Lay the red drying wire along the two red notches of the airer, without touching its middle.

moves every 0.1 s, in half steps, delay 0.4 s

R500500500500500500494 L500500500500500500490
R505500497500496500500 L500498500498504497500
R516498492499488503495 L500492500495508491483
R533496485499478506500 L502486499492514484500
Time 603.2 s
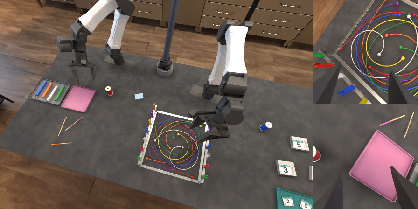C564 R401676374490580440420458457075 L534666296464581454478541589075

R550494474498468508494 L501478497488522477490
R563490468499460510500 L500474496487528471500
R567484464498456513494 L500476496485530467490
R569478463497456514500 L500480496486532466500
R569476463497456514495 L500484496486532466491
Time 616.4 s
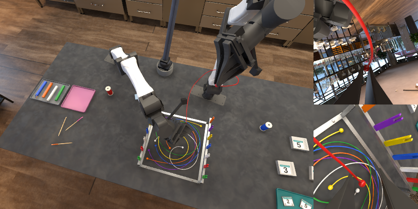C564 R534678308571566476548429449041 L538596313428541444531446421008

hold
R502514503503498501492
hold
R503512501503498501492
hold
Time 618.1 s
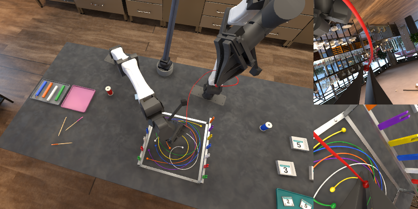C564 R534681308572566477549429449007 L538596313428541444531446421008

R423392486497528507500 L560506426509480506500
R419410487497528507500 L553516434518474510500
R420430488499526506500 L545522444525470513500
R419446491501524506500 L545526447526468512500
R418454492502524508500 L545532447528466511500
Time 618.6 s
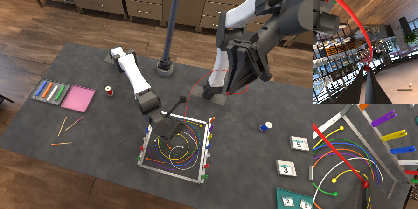C564 R526669307567568471545431443007 L548595302433541438538447424008

R416458493501524509500 L546536446528466511500
R410458492500524507500 L548538445529464513500
R407456489500524507500 L548540445526462512500
R404458489500524507500 L548542445525462513500
R403464492500524507500 L546546446523462511500
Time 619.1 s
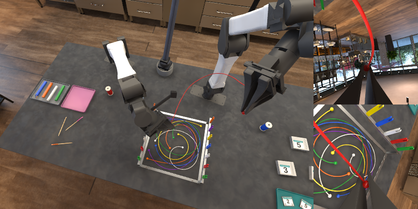C564 R511659305559571461539433437007 L555601292442547434556465425008

R403468492500526507500 L546554446525460513500
R405472490501526506500 L546560448525460513500
R405474490501526506500 L546562448523460514500
R404480493501524506500 L545562451523460514500
R404482493500524507500 L542562450521458515500
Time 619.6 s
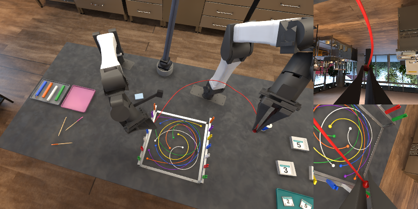C564 R493653302548574453532435431007 L564609282455555430577485438008

R407484494500526507500 L541562452521456515500
R411484493500526507500 L538560455520456513500
R412486495500526507500 L539560457520456513500
R414490494499524506500 L538562458517458513500
R417496495500524507500 L536562459517456513500
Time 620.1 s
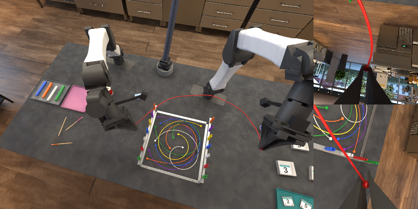C564 R472650299534577445522437425007 L573622271470563429593504464008

R420498493499526506500 L535562462516456514500
R424498491497526507500 L534558463516456514500
R429500492497526507500 L533558466515456512500
R433502490497526507500 L533558466515454512500
R436504492497526507500 L531558469512454512500
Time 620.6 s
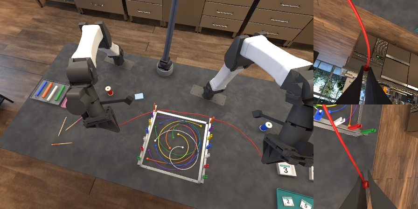C564 R455650297521579442512439422007 L580633263485570430599516495008

R439508493495526508500 L529556468510454513500
R442510493495526508500 L529554471509454511500
R445512494496526509500 L526552470508454509500
R445516494496528509500 L527550472507452507500
R441518496496528509500 L528546469503452505500
